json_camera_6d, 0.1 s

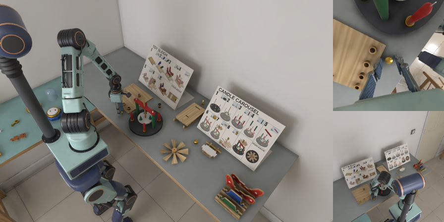R -304 -3 1538, 0 68 74, -6 74 -67, 41. Base. Camera 1148, 0 -69 -73
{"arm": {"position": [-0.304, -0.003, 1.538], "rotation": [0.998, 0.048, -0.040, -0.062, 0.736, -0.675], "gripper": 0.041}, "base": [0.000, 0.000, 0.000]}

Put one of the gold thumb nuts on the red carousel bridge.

{"arm": {"position": [-0.304, -0.001, 1.539], "rotation": [0.998, 0.050, -0.038, -0.063, 0.732, -0.678], "gripper": 0.021}, "base": [0.000, 0.000, 0.000]}
